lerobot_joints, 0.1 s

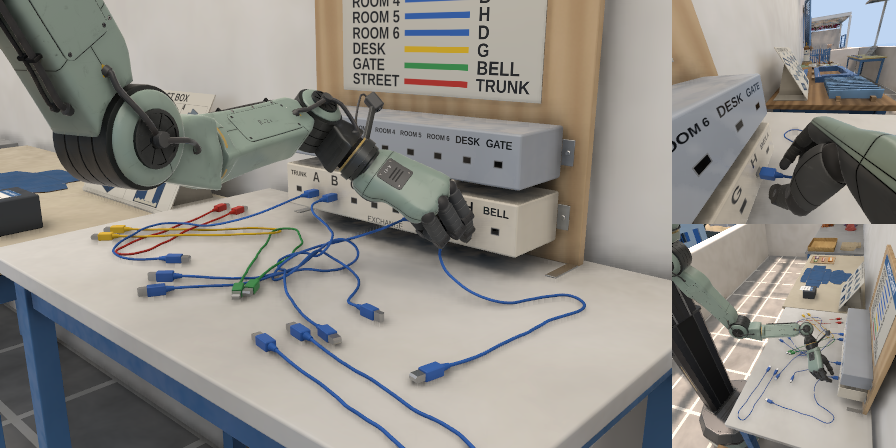R joints -25 23 69 -49 -74 129, 741 125 71, 63 8 -77, 11 -99 -1, 13, tips 20 33 149, 21 79 150, 8 52 89, -14 48 79. Torso joints 757. Base. Camera 50 -609 366, 53 80 -27, 83 -56 -2
{"j1.pos": -25.0, "j2.pos": 23.2, "j3.pos": 68.8, "j4.pos": -48.9, "j5.pos": -74.1, "j6.pos": 129.1, "grip.pos": 12, "thumb_x.pos": 19.9, "thumb_y.pos": 33.3, "thumb_z.pos": 148.8, "index_x.pos": 20.8, "index_y.pos": 79.5, "index_z.pos": 149.7, "middle_x.pos": 7.5, "middle_y.pos": 52.1, "middle_z.pos": 89.3, "ring_x.pos": -13.6, "ring_y.pos": 48.4, "ring_z.pos": 79.5, "t1.pos": 757.5, "forward.pos": 0.0, "left.pos": 0.0, "turn_left.pos": 0.0}

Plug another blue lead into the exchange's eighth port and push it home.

{"j1.pos": -25.0, "j2.pos": 23.1, "j3.pos": 68.8, "j4.pos": -48.9, "j5.pos": -74.1, "j6.pos": 129.1, "grip.pos": 7, "thumb_x.pos": 19.9, "thumb_y.pos": 38.2, "thumb_z.pos": 148.8, "index_x.pos": 20.8, "index_y.pos": 76.5, "index_z.pos": 150.7, "middle_x.pos": 7.4, "middle_y.pos": 52.3, "middle_z.pos": 89.6, "ring_x.pos": -13.7, "ring_y.pos": 48.1, "ring_z.pos": 79.0, "t1.pos": 757.5, "forward.pos": -0.1, "left.pos": 0.0, "turn_left.pos": 0.0}
